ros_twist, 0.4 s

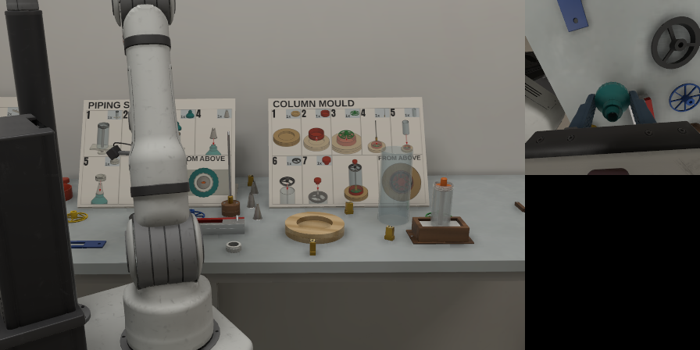R 190 377 922, 1 2 -100, 68 73 2, 51. Base. Camera -260 -798 1405, 51 81 -30, 84 -54 -1

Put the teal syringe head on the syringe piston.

twist: {linear: {x: 0.146, y: -0.083, z: 0.086}, angular: {x: 0.30, y: -0.24, z: 0.56}}
gripper: {position: 0.047}
cmd_vel: {linear: {x: 0.000, y: 0.000}, angular: {z: 0.000}}
